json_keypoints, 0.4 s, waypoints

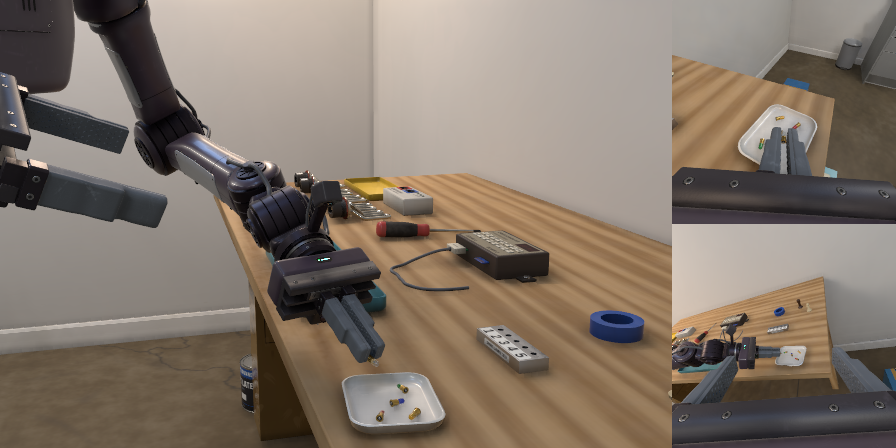R 443 -178 263, 52 78 -35, 74 -61 -28, 110. L 519 71 52, 73 -51 -46, -57 -82 0, 6. Camera 778 -565 334, -41 89 -22, 91 41 -1
{"right": {"points": [381.4, -272.1, 305.6, 395.2, -138.4, 281.8, 491.2, -218.1, 245.1]}, "left": {"points": [431.5, 131.5, 107.7, 511.4, 59.9, 52.3, 526.4, 81.4, 52.4]}}

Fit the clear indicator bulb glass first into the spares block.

{"right": {"points": [381.4, -272.1, 305.6, 395.3, -138.5, 281.6, 491.2, -218.2, 245.1]}, "left": {"points": [434.1, 128.2, 122.8, 512.2, 61.2, 59.7, 527.8, 81.8, 62.5]}}
